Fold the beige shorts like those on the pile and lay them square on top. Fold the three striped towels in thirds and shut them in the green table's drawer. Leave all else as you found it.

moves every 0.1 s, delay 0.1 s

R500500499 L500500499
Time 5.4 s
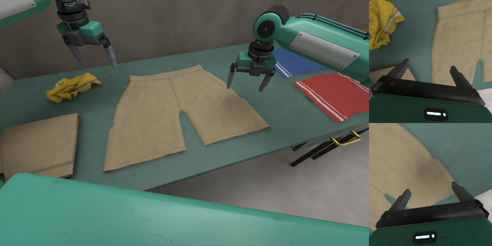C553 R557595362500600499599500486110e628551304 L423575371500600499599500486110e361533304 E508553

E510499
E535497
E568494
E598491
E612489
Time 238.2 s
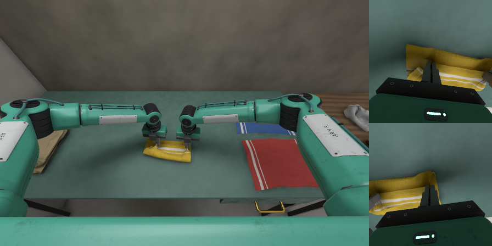C550 R504670352498599489599501490003e587582330 L463671357499599489600499490003e390580321 E500550

R504507504496500499500 L497506504497500501500
R504506502 L497505502498500502500
R503503501499500499500
R503502500
hold
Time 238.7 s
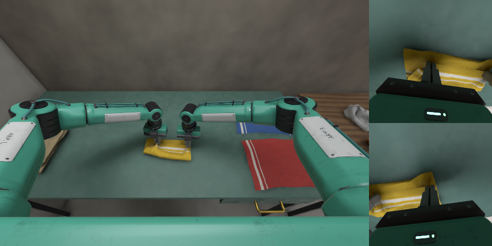C550 R504673355497599484599501490003e585584330 L463673359499599483600499491003e393582322 E500550

hold
R503503500500499499510 L497502500500500501510
R503504501500499499525 L497504501500500501529
R505504501 L493504501
R506502500500500499515 L490502500500501500524
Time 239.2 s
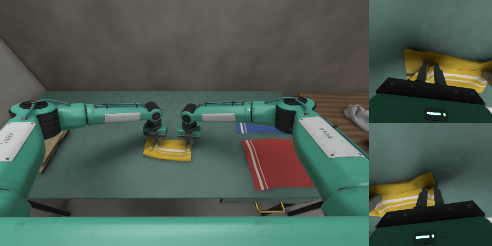C550 R505673355497599483600501490027e585585330 L463674359499599483600500491030e393582322 E500550

R511501500 L483500501e490495496
R513499500500500500503 L480499502500500500508
R511495501 L484495503
R506490503 L490490503
R503484504499500500500e501489503 L495484505
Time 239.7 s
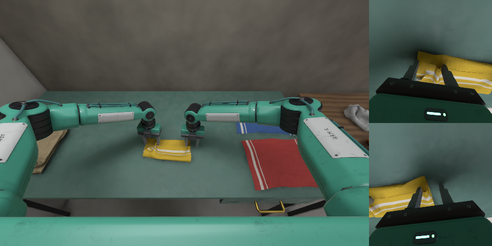C550 R510673356498599483600500490045e589584329 L454673360498598483600500491060e388580320 E500550

R502480505498500500500 L498479506499500501500
R502479507497500500500 L501479505497500501500
R502481507496500500500 L502480506495500500500
R501483507496500501500 L503483507495500500500
R500486506496500500500 L504486506496500501500
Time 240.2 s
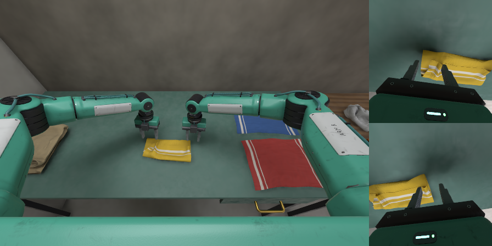C550 R511663360498598479600500490045e590578330 L453663363498598479600500490060e387576321 E500550

R501490505497500500500 L504490505
R500493503 L502494503499500500500
R501497501 L501497501
R500499500500500500500
hold
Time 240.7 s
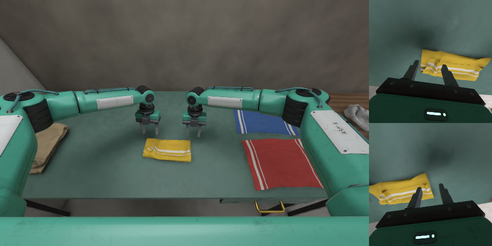C550 R511658362497597475600500490045e589577331 L455658366498597475600500490060e390574323 E500550

hold
B500499500
B501492500
B502479499
B504464499
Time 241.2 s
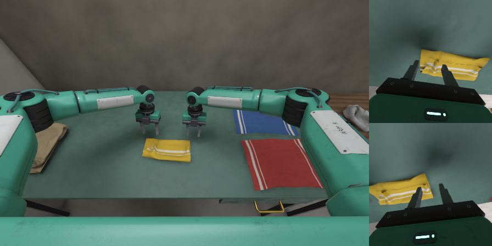C550 R511658362498597475600500490045e589577331 L456658366498597475600500490060e390574323 E500550

B505452499
B506444498
B506441498
B506443499
B506449499
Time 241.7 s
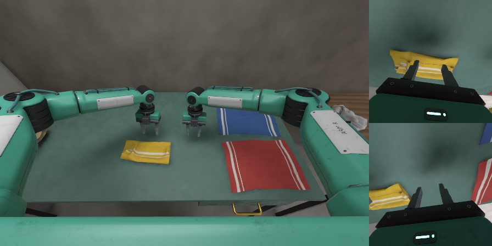C550 R511658362497597475600500490045e586577331 L455658366498597475600500490060e387574322 E500550

B505458498
B503472499
B501487499
hold
hold
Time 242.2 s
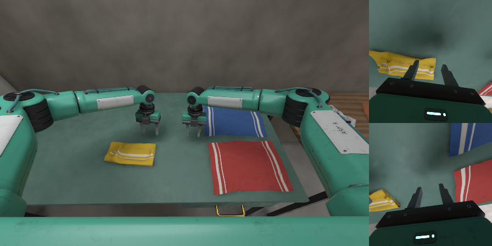C550 R510658362497597475600501490045e588577331 L454658366497597475600500490060e389574323 E500550

hold
hold
hold
hold
hold
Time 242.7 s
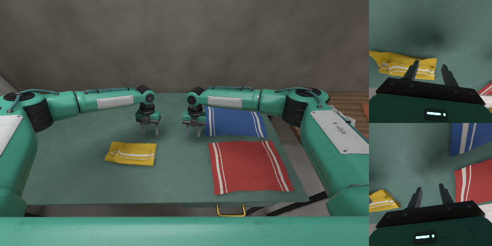C550 R511658362497597475600500490045e589577331 L455658366498597475600500490060e390574323 E500550

R502499499500498500500 L503499495500498500500
R505498500499495500500 L506497491499495500497
R508496500498492500500 L509496485498492500500
R511494500497490499503 L512495481497490499500
R513493500496487499500 L516494476496487499500
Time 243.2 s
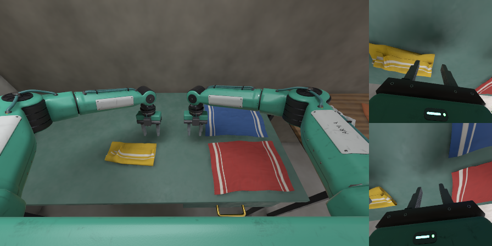C550 R513657362500596473600500499046e589577331 L458657362500596473600500499057e389574322 E500550

R514494500496485499500 L519493474496485499495
R514494500496485499500 L520494473496485499500
R514495500496485499500 L521495473496485499500e497501498
R512497499496485499500 L522496473495485499500e500501500
R512498498496484499500 L523497474495485499497
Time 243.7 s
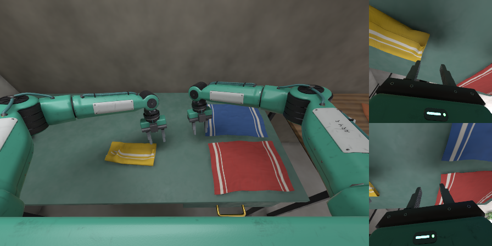C550 R521653363509594467597499526048e589575331 L468653348510594467597499526052e387575321 E500550

R511498498496485498500 L523499474496485498500
R511499498496485497500 L524500474496485497500
R511500497496485497500e492495503 L525500474495485497500
R512500497496485496500 L527500474495485496500
R512501496496485496500 L528501473496485496500
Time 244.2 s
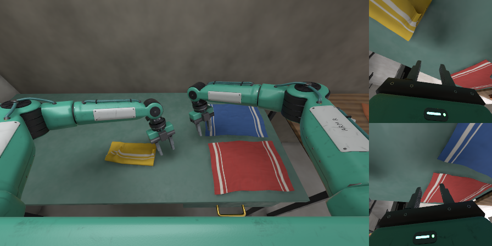C550 R527653362523590464585499552048e587573332 L481653335523590464585499552049e387579320 E500550

R510502495496486496500 L528501474496486496497
R509501494496485496500 L529501475496485496500
R509501494496485496500 L529502476496485496500
R509502494496485496500 L529502476496485496500e506510500
R508502495496486497497 L529502478496485496500e507509501
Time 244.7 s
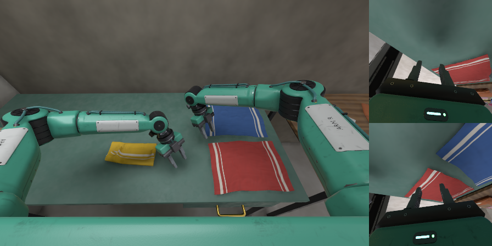C550 R532654360539586466568498573048e584572333 L496654322539586466568499573046e388585318 E500550

R507502495496485496500 L529502479496485496500
R505502494496485496500 L529503480496486496500
R504503493497485495500 L529503481497486495500
R504504493498486495500e489497503 L529504482498485494500
R504506493499486494500 L529505483498485494500
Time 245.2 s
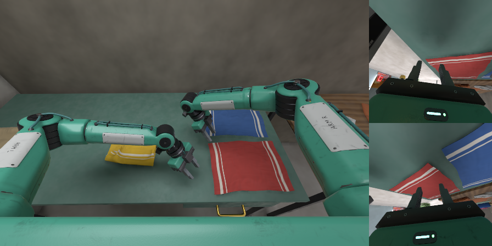C550 R535655357554580473545499589045e581572334 L512655312554580473546500589046e392591319 E500550

R504507493499486494500 L529507483498486494500
R503509492498485494500 L530509484498485494500
R503510491498485495500 L529510486499485494500e511545478
R502513492498485495500 L528512488499485494500e511558466
R502514493499486494500 L525514491498485494500e512559459
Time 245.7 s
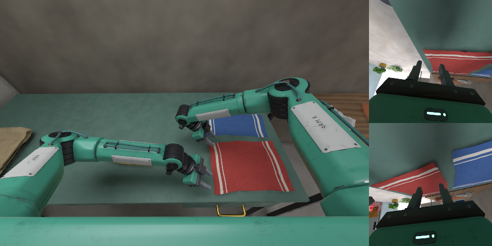C550 R537659354567573488519499598045e576572335 L528659304567573487520499598046e398607313 E500550

R501516494499488495500 L522516495499487495500e513552457
R501518496499491496500 L518518498500490496500e512543459
R501517497500494497500 L512517498500493497500e509530468
R501514497500495498500 L507514498500496498500e505519479
R500507499 L504508499e503509490
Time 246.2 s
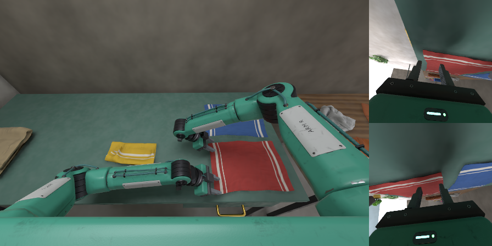C550 R538668352574567499501500600045e570576335 L537668302574568499501500600046e405632293 E500550

R500503499 L502503500500499499500e501503497
L500501500e499500500
L499501499
hold
hold
R500502499 L500502500
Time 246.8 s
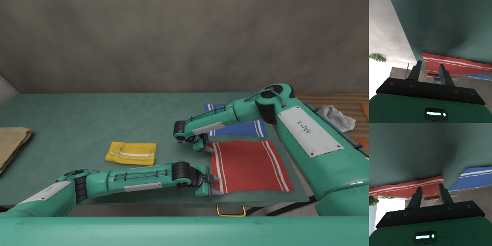C550 R538669351574567500499500600045e570577335 L538669302575567500500500600046e405634291 E500550

R500504500 L500504500e501505493
R500506500 L499506500e501508488
R500507500 L499508501e501508488
R500508499 L499509502e501506490
R500508500 L499508501e501506491
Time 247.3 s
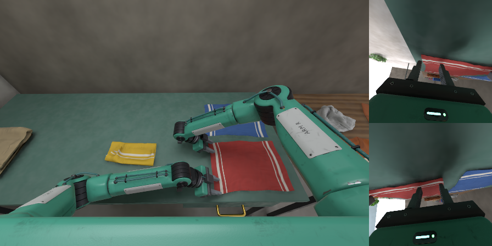C550 R538671352574567500500500600045e569578334 L537671303575567500500501600046e406637287 E500550

R500507500 L499506500e501506491
R500505500 L499505500e501506491
hold
hold
L500501500
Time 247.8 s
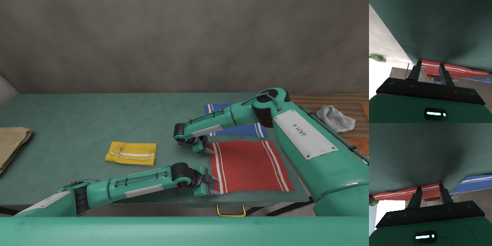C550 R538674352574567500500500600045e568580334 L537674304575567500500501600046e406640283 E500550

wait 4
L499501500
hold
hold
hold
R500502498500500500493 L500502500501500500492e502503496
R500502497500500500490 L500503501501500500490e503505493
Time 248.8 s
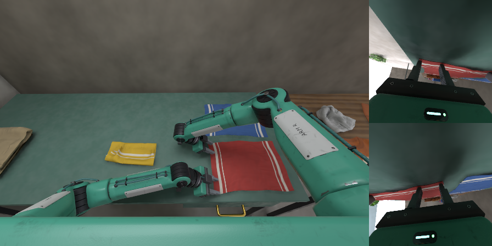C550 R538674352574567500500500600045e568580334 L537674304575567500500501600046e406639283 E500550

R500502496500500500490 L500503501500500500492e504505492
R500502497500500500490 L500503502500500501490e504505492
R500502497 L500503502500500501493e505506492
R500502497501500501490 L500503502500500501490e504506492
R500502496 L501503501e504505492
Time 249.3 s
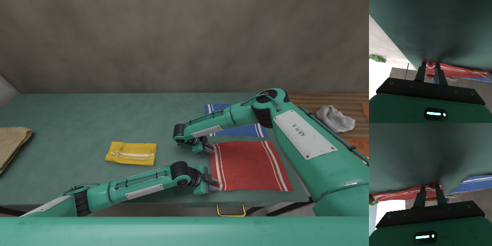C550 R538674351575566500500500600026e568581334 L537674305575567500500500600024e407642279 E500550

R501502497500500500492 L501503501500500500492e505505492
R501502497500500500492 L501503501500500500492e504506492
R500502497 L500503501500500501495e505506491
R500502497500500501495 L500503502e505505492
R500502496 L500503502e505504492
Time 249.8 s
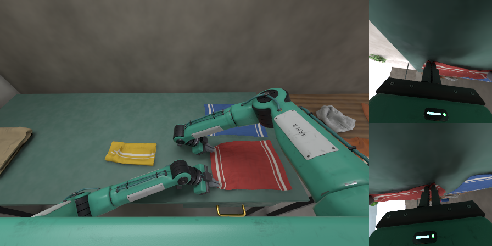C550 R538674350575567501500499600006e568580334 L537674306575566500500500600003e409645275 E500550

hold
hold
hold
R502498499 L502499500500499501500
R503493499500500501500 L504494500500499502500
